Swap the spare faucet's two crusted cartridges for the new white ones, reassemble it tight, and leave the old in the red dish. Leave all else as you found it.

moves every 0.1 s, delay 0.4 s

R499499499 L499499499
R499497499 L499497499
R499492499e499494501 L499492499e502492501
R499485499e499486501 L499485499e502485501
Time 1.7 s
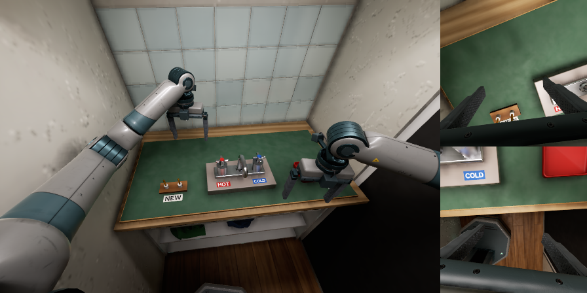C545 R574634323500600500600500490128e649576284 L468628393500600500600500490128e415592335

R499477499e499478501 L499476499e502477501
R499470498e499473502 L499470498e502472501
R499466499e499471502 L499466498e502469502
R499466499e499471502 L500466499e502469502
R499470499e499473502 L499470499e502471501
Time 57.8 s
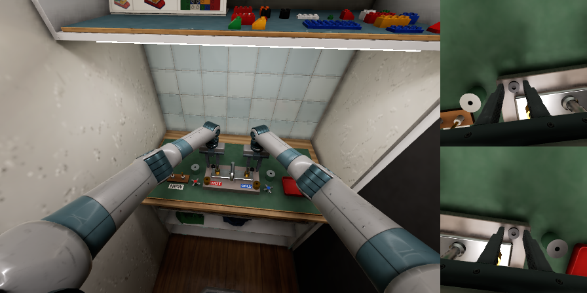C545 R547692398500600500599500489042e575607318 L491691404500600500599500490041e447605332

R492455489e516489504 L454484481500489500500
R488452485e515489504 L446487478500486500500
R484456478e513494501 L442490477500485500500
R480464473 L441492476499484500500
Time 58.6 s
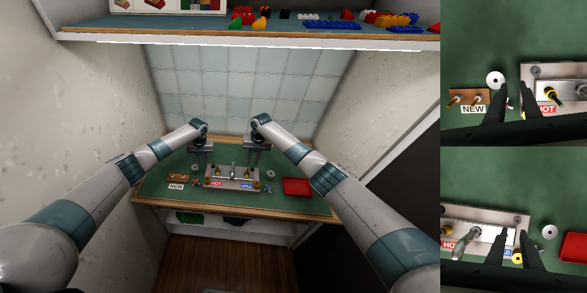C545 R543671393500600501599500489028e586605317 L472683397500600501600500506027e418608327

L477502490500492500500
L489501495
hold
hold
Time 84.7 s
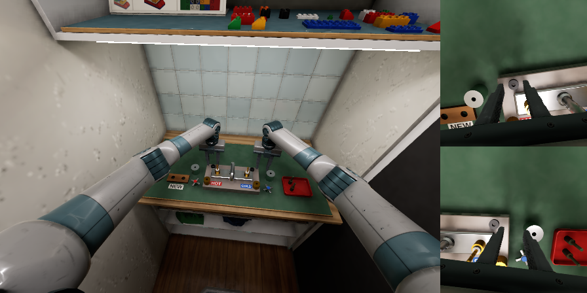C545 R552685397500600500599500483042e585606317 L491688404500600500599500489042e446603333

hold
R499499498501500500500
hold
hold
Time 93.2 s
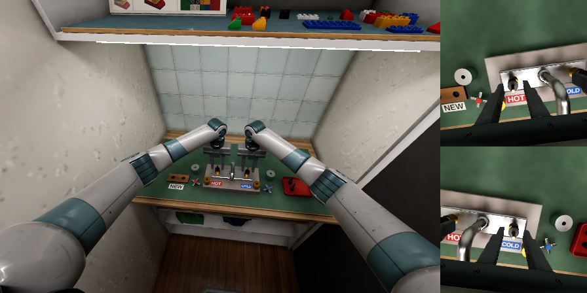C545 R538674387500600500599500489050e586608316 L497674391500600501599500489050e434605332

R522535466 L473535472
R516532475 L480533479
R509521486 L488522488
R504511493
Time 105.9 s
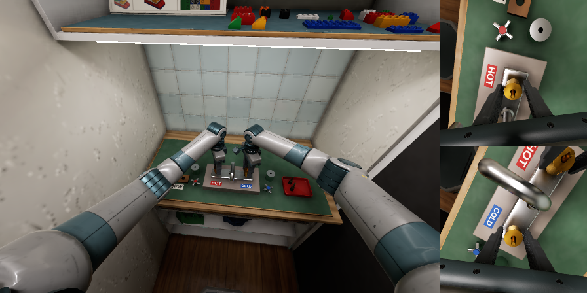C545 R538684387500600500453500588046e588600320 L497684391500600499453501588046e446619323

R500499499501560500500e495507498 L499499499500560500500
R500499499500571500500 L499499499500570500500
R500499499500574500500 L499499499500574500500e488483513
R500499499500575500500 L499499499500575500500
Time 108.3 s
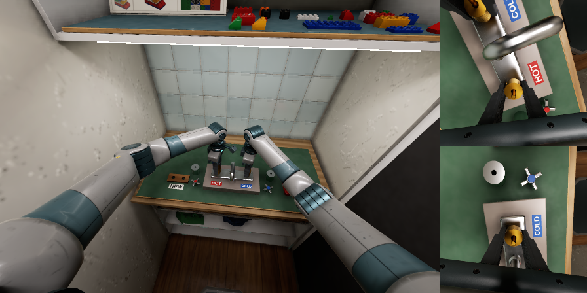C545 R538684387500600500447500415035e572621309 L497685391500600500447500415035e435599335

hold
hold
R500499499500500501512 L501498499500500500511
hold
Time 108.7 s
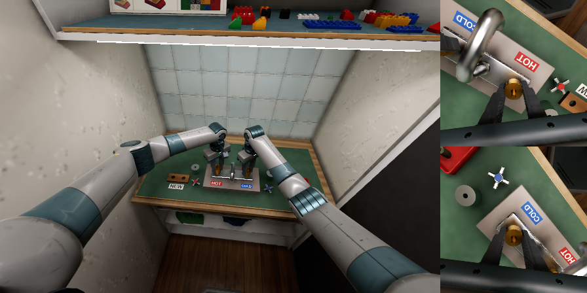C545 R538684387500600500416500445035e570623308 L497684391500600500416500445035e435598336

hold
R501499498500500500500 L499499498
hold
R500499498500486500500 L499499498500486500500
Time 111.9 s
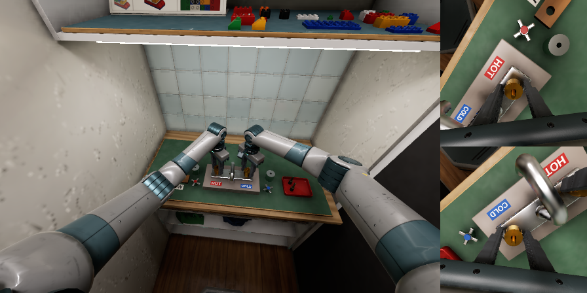C545 R537685387500600500433500574045e588599320 L497685391500600499433501574046e448621321

R499499499500574500500 L499499499501574500500
R499499499500575500500 L499499499501575500500
R499499499500577500500 L499499499500576500500e490484512
R499499499500578500500 L500499499500578500500
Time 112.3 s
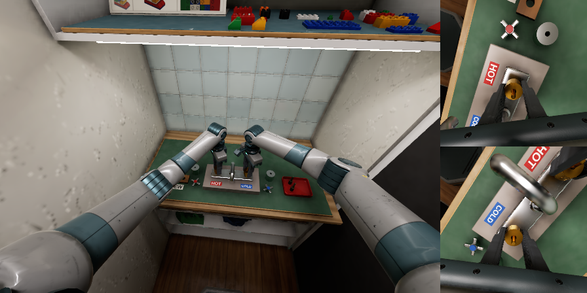C545 R538685387500600500481500598035e588601319 L497685391500600499480501598035e445618323

R499499499500579500500e491511496 L500499500500579500500
R499499499500579500500 L500499500500579499500
R500499499500580500500 L500499500500580499500
R500499500500580500500 L500499500500580499500
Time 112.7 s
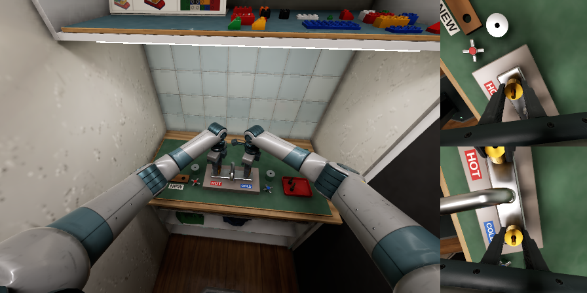C545 R537684387500600500561500579035e586605317 L497684391499600500561501579035e441614327

R500499500500580500500 L500499500500580500500e497483510
R500499500500580500500 L500499500500579500500
R500499500500579500500e486511496 L500499500500579500500
R500499499500578500500 L500499500500578500500
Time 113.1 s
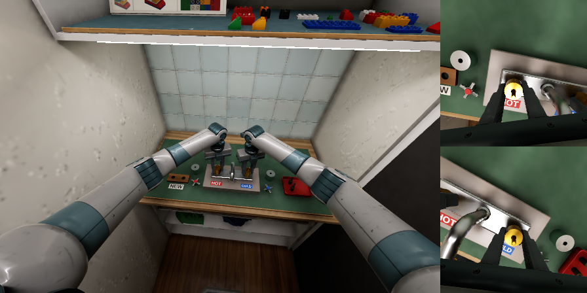C545 R538685387500600500600500502035e584610315 L497685391500600500600500502035e438609330

R500499499500577500500 L500499500500577500500
R501499499500576500500 L501499499500576500500
R501499499500576500500 L501499499500576500500
R501499499500576500500e483510495 L501499499500576500500e502487507
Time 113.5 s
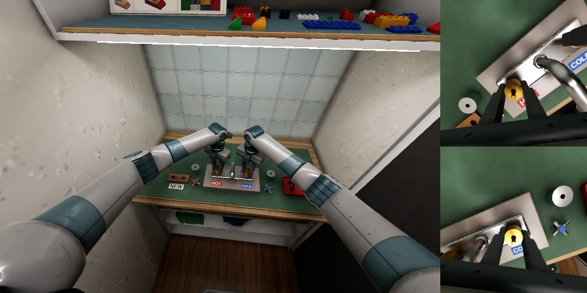C545 R537685387500600500564500423035e580614313 L497685391500600500564500423035e436605333

R501499499500576500500 L501499499500576500500
R501499499500575501500 L501499499500575500500
R501499499500568500500 L501499499500568500500
R501499498500547500500 L500499499500547500500
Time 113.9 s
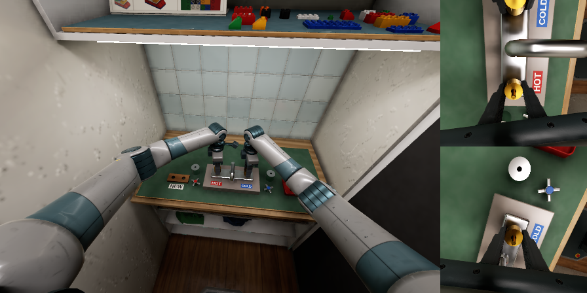C545 R538685387501600500484500401035e576619310 L497685391500600500484500401035e435601334

hold
L500499499500510500500
R501499498500503500500
hold
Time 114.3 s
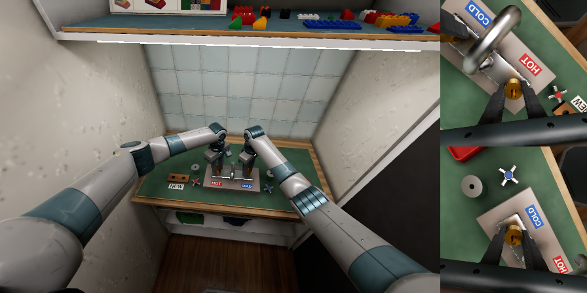C545 R538685387500600500421500439035e570623308 L498685391500600500421500439035e435598336

hold
R501499498500500500511 L501499499500500500511
hold
R500499498500499501500 L501499498500499500500
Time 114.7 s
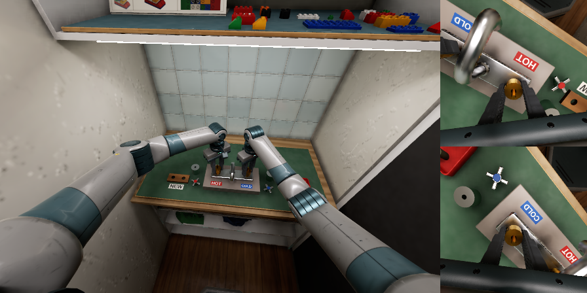C545 R538685387500600500416500446035e569623308 L497685391500600500416500446035e435598336

R500499498500483501500 L500499498500483500500
R499499499500460500500e511488508 L500499498500460500500
R500498499500440500500 L500499499500441500500
R500498499500430500500 L500498499500430500500e506507497
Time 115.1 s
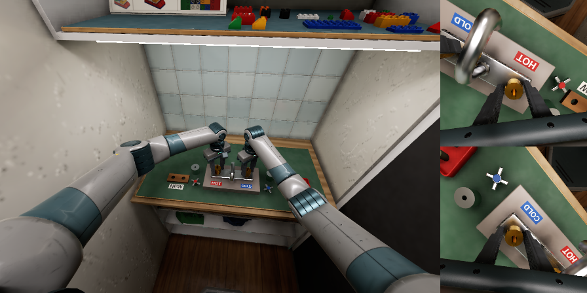C545 R538685387500600500416500446046e569623308 L497685391500600500416500446046e435598336

R501499499500426500500 L500499498500426500500
R500499499500425501500 L500499498500425500500
R500499498500424501500 L500499498500424500500
R500499498500424501500 L499499498500424500500
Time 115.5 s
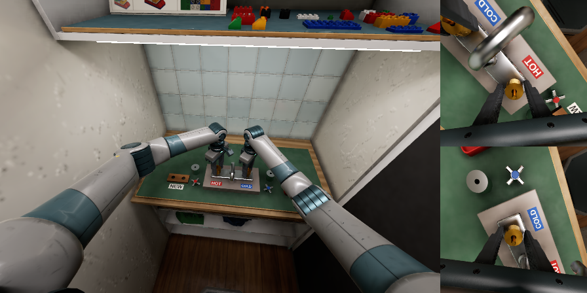C545 R538685387501600500456500410046e574620310 L498685391500600500456500410046e435600335

R500498499500424500500e511482510 L499499499500424500500e508509495
R500498499500423500500 L499499499500423500500
R500498499500422500500 L500499499500422500500
R500499498500421500500 L500499499500421500500
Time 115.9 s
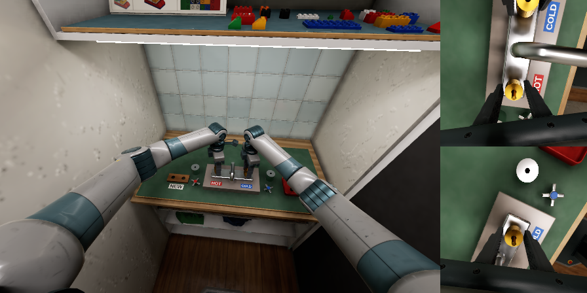C545 R537685387500600500538500408046e579616312 L498685391500600500538500408046e436604333

R500499498500421500500 L500499498500420500500
R500499498500421500500e506483509 L500499498500420500500e510511493
R500498499500421500500 L499499498500420500500
R500498499500420500500 L499499499500421500500
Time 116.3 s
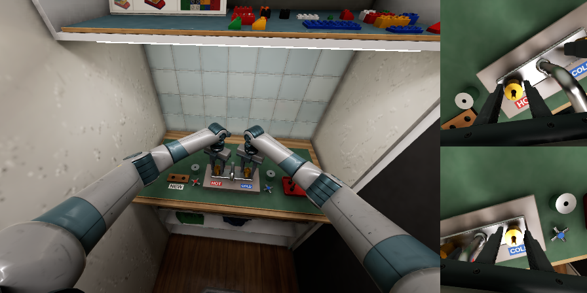C545 R537685387500600500598500481046e583611314 L497685391500600500598500481046e437608331

R500499499500421500500 L499499499500421500500
R500499499500422500500 L500499499500422500500
R500499499500423500500 L500499499500423500500e514511493
R500498499500424500500 L499499498500424501500
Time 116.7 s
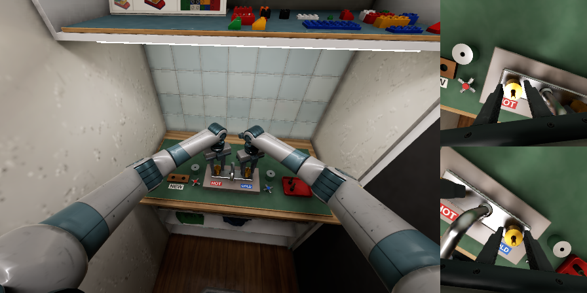C545 R537685387500600500576500565046e586607317 L497685391500600500576500565046e440612328

R500499498500424500500e500486507 L500499499500424501500
R500498499500424500500 L500499498500425500500
R500499498500428500500 L499499499501429500500
R500499499500448500500 L499499498501448500500
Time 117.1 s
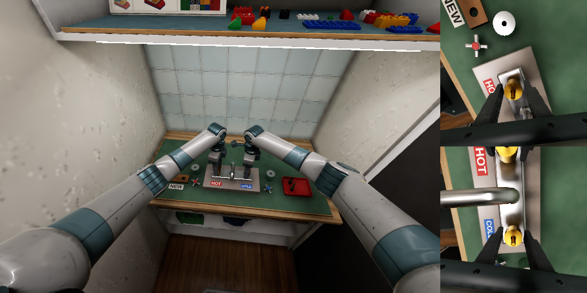C545 R537685387500600500500500600046e587603318 L497685391500600499500501600046e443616325

R500499498500475500475 L499499498500475501475
R500499499500512500500 L500499499500512501500
R500499499500543500500 L500499499500543500500e494490510
R499499499500563500500 L500499499500563500500
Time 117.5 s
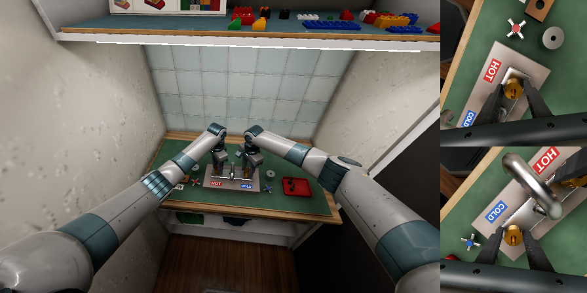C545 R537685387500600500437500578046e588599320 L497685391500600500437501578046e448621321

R499499499500572500500e494509497 L500499499500571500500
R499499499500574500500 L500499499500574500500
R499499499500575500500 L500499499500575500500
R499499499500576500500 L500499499500577500500e491483512
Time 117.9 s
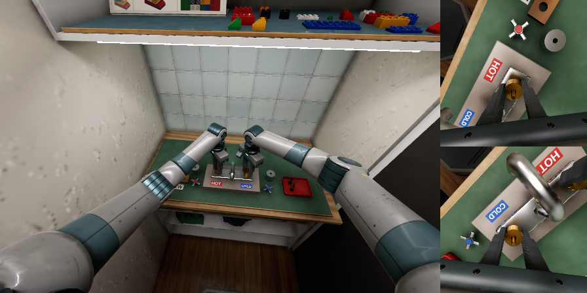C545 R538685387500600500463500593035e588600320 L497685391500600500463500593034e446619323

R500499499500578500500 L500499499500578500500
R500499499500579500500 L500499499500579500500
R500499499500580500500e490511496 L500499499500579500500
R500499499500580500500 L500499499500579500500
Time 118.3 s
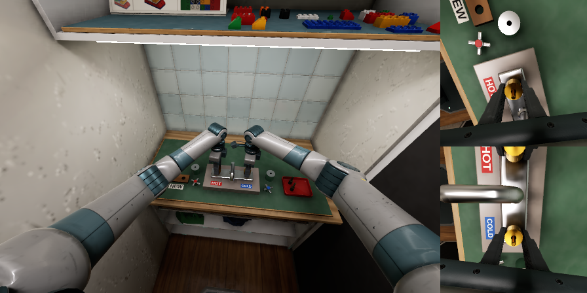C545 R538685387500600500554500584035e587604318 L497685391499600500554500584034e442615326

R500499499500580500500 L500499499500580500500
R500499499500580500500 L500499499500580500500e497483510
R500499499500580500500 L500499499500580500500
R500499499500579500500 L500499499500579500500
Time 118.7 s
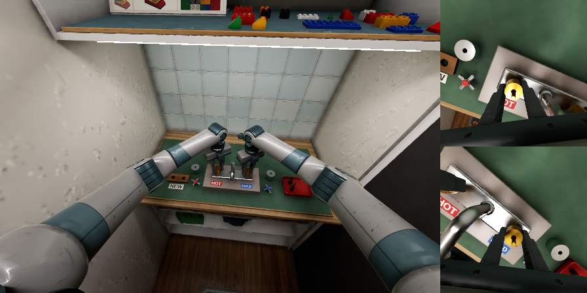C545 R538685387500600500598500522035e585608316 L497685391500600500598500522034e439610329

R500499499500577500500 L500499499500577500500
R500499499500576500500e485511496 L500499499500576500500
R500499499500576500500 L500499499500576500500
R500499499500576500500 L500499499500576500500
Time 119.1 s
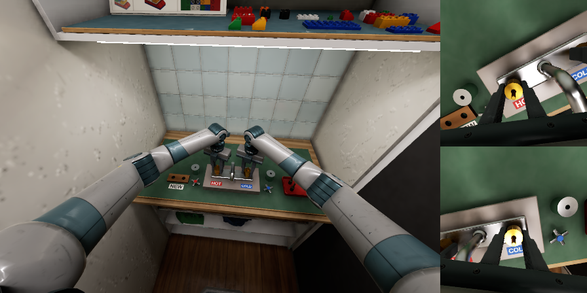C545 R538685387500600500571500429035e581614313 L497685391500600500571500429034e437606332

R500499499500576500500 L500499499500576500500
R500499499500576500500e482510495 L500499499500576500500e504487507
R500499499500576500500 L500499499500576500500
R501499499500567500500 L500499499500567500500
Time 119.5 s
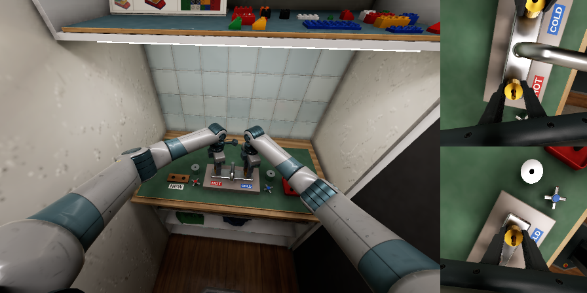C545 R537685387500600500504500400035e577618311 L497685391500600500504500400034e435602334

R500499499500545500500 L500499499500545500500
R501499498
R501499498500510500500
hold
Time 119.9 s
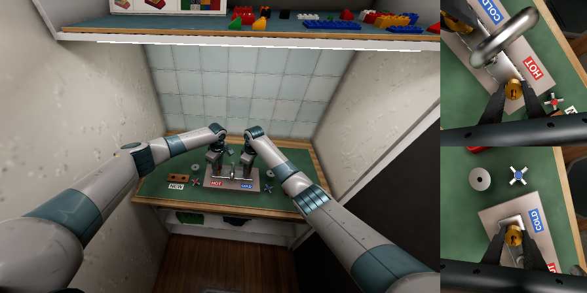C545 R537685387500600500429500429036e572622309 L497685391500600500429500430034e435599335

hold
R500498499500507500500e486503499 L501499498500508500500
R500499499500511500500e475507495 L501499498500512500500
R500499499500511500500 L500499498500512500500
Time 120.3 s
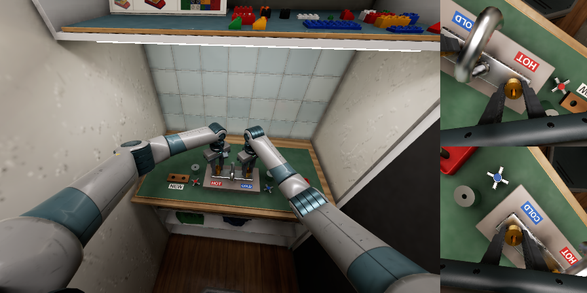C545 R538685387500600500416500445035e570623308 L497685391500600500417500444035e435598336

L500499499
hold
hold
hold
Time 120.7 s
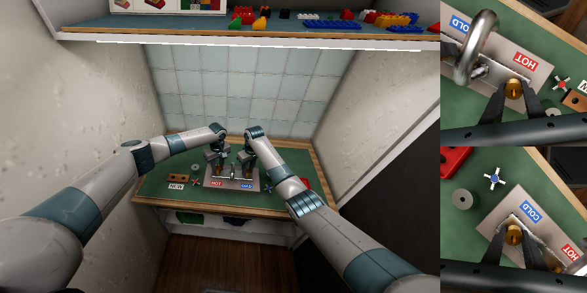C545 R538685387500600500412500453034e565625306 L498685391500600499412500452035e435598336

R501499498500501500522 L500499499501502500522
hold
hold
hold
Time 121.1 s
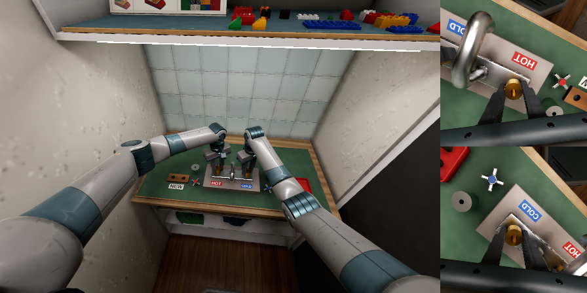C545 R537685387500600500411500454034e564626306 L497685391500600499412500453035e435598336

R500498498 L500498498
R500493499 L500493498
R500487499500498500500 L500487499500497500500
R500478499500485500500 L500477499500484500500
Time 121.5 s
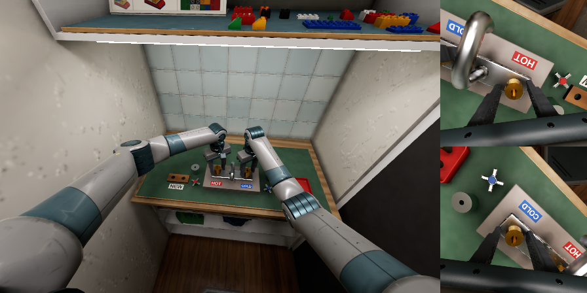C545 R538685387500600500411500454056e564626306 L497685391500600500411500455057e435598336

R500469499500469500500 L500469499500468500500
R500462499500451500500 L500462499500451500500e496488505
R503459499500440500508 L498459499500440500507e495488505
R514469500500433500500 L487470503499434500500e491493502
R528484502500431500500 L475486507499431500500
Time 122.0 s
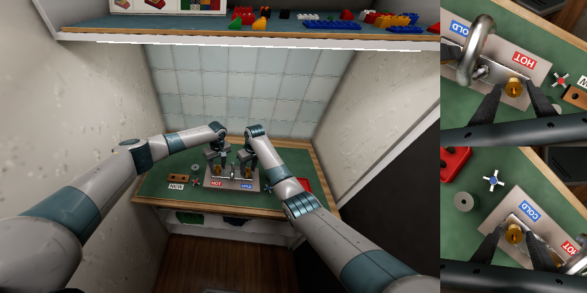C545 R537680387500600500418500443056e566624307 L497679391500600500418500442057e433596336

R540502503499430500500 L463505511499429500500
R546515504499429500500 L457517513500429500500
R549523504499429500500 L454523514500429500500
R549526504500429501500 L453527513500429500500
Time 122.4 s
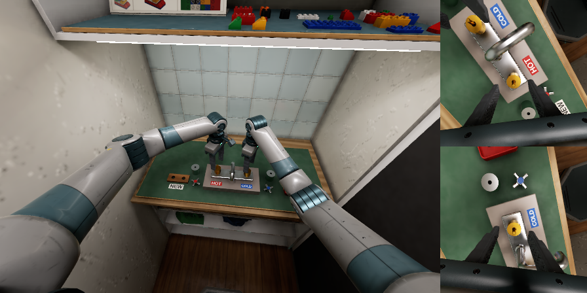C545 R540669387501600501466501406064e575619311 L496670392500600500466500406064e429593337

R548528504500430501500 L454528513500430500500e492515492
R545529503500432501500 L456528513500432500500
R538527503500437500500 L463526511500437501500
R528524502501445500500 L472522508500445501500
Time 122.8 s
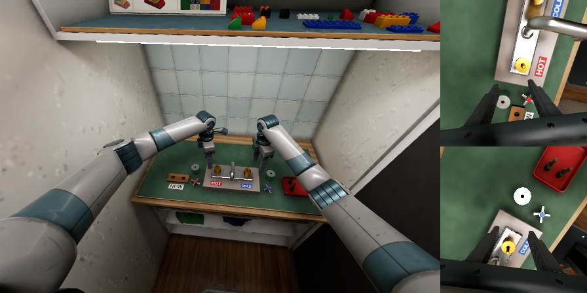C545 R554674389501600500543499410064e589615310 L482675396500600500544500410064e423599333

R517516501501461500500 L483515504501462501500
L492507501501479500500
hold
R501499498
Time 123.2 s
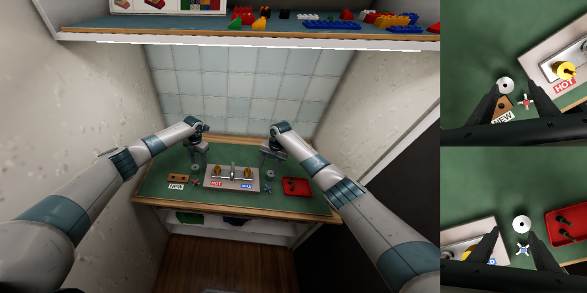C545 R568684390500600500593500463064e596612309 L468684401500600500593500464064e421603331

hold
hold
R500512499 L500512498
R500523499 L500523498
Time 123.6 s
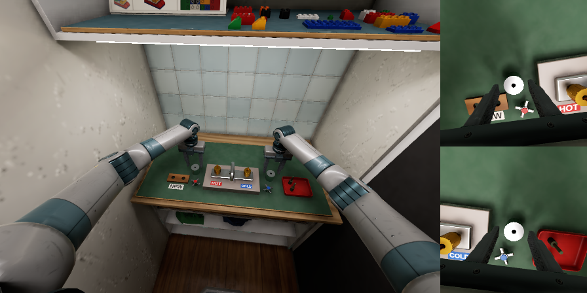C545 R571687391500600500599500489064e597612309 L465687402500600500599500489064e420605330

R500527498 L500527498
R500523498 L499523499
R500516498 L499516499
R500510499 L500511498
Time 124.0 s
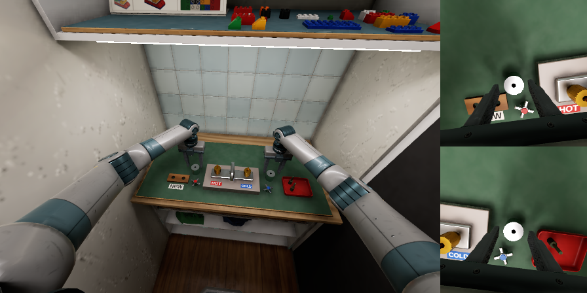C545 R571690391500600500599500489064e596612309 L465690402500600500599500489064e422606330

R500505499
hold
hold
hold
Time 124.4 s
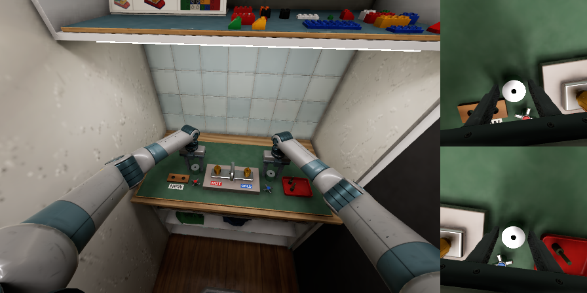C545 R571697390500600500599500489064e594614309 L465697402500600500599500489064e425608329

R500499498500499500460 L500499498500500500460
R500499498500500500460 L500499498500500500460
R500499498500500500460 L500499498500500500460
R500499499500500500490 L500499499500500500490
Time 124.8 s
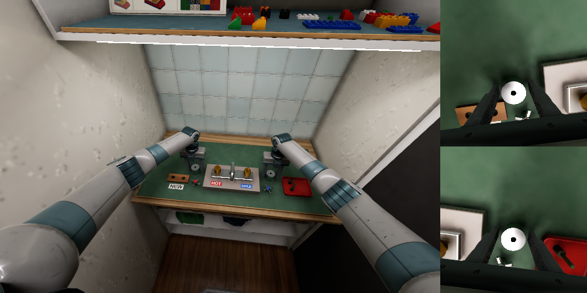C545 R571698391500600500599500489064e593614309 L465698402500600500599500489064e425609329

R500499499500500500490 L500499499500500500490
R500499499500500500490 L500499499500500500490
hold
hold
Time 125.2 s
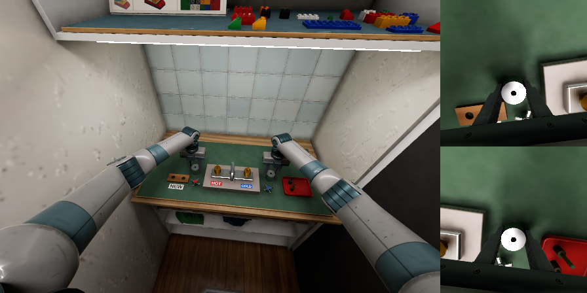C545 R571698391500600500599500489046e593614309 L465698402500600500599500489046e425609329

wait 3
R500492499 L500492498
R498484498 L501484498
R491472497e505492504 L508472496
R481463496e503490506 L517463492
R471456495e499489508 L528456489
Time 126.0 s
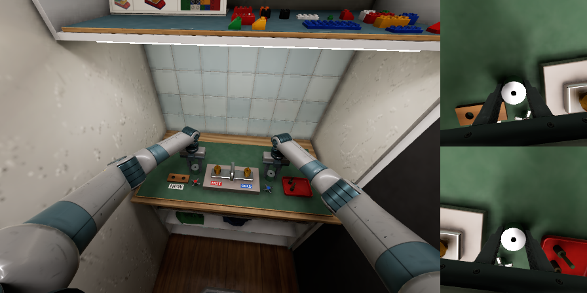C545 R571698391500600500599500489046e593614309 L465698402500600500599500489046e425608329

R463453494 L534453487
R459452494 L537452486e510484511
R457452494 L539452485e513483512
R456454494 L541455484
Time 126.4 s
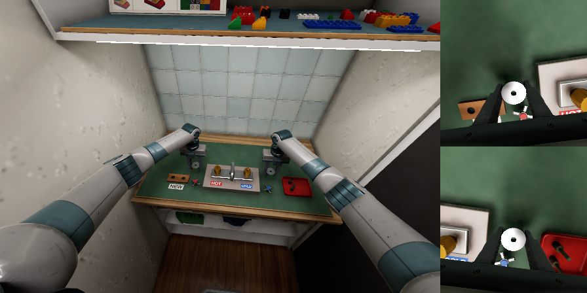C545 R568689390500600500599500489046e596612309 L469689401500600500599500489046e422606329

R454459493 L544459484
R454471493 L545471483
R456485493 L542484485
R469502495 L530502488
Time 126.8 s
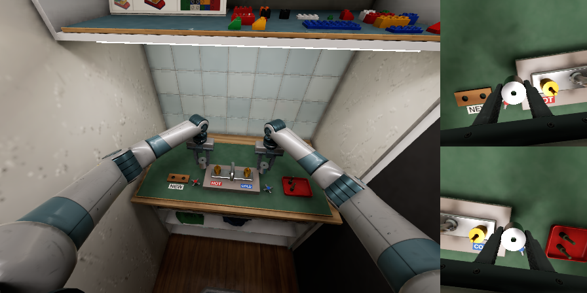C545 R553672389500600500599500489046e593609313 L482672396500600501599500489046e425601332

R483514496 L516515493
R493519498 L505519496
R498517498 L501517498
R500512499 L500512499
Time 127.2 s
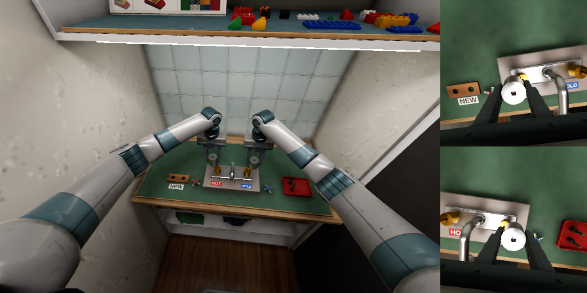C545 R539666387500600500599500489046e585608316 L496666392500600500599500489046e432600334

R500508499 L500508499
hold
hold
hold
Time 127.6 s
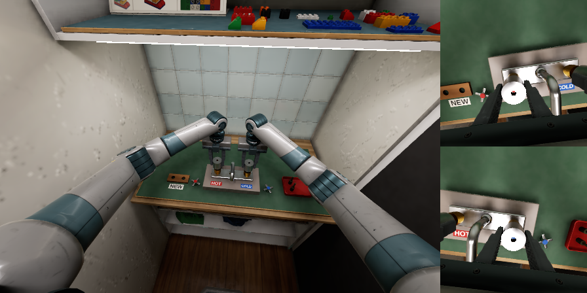C545 R537671387500600500599500489046e583610315 L497672391500600500599500489046e434603333

hold
R500506498 L500506498
R500513498 L500513498
R500515498 L500515498
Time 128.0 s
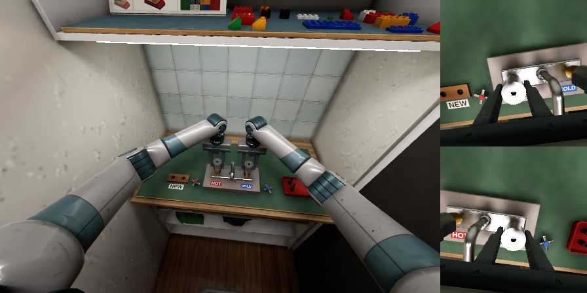C545 R538673387500600500599500489046e583611314 L497673391500600500599500489046e434603333

R499513498 L500513499
R500510499 L500510499
R500509499 L499509499
hold
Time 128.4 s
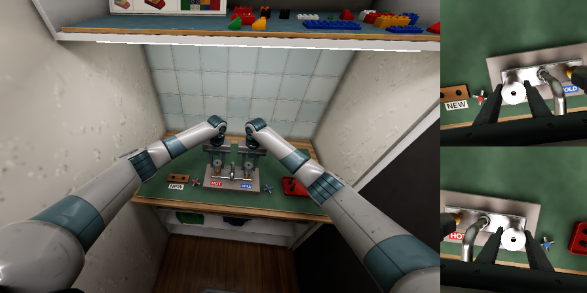C545 R538677387500600500599500489046e582612314 L497677391500600500599500489046e435605332

hold
L500500498
hold
hold
